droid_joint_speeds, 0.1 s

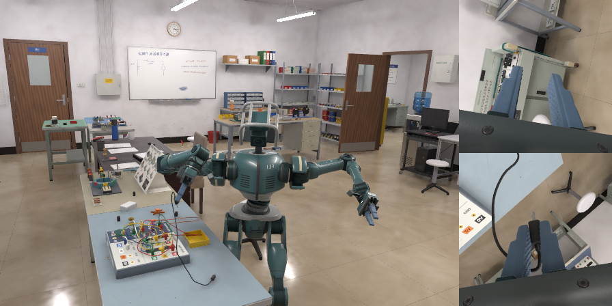R joints 108 47 -82 92 -115 101 -63, 569 -320 353, 52 -34 -78, 85 26 46, 12. L joints 77 122 -87 126 -111 11 124, 398 502 233, 94 0 -35, -35 -20 -92, 30. Torso joints 354. Base. Camera 1821 -38 846, -97 -6 -23, -7 100 2

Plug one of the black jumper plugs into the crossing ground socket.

[-0.21, 0.07, -0.16, -0.45, 0.07, 0.21, -0.01, 1.00, 0.00, 0.00, 0.00, 0.00, 0.00, 0.00, 0.00, 0.73, 0.000, 0.000, 0.000, 0.00]
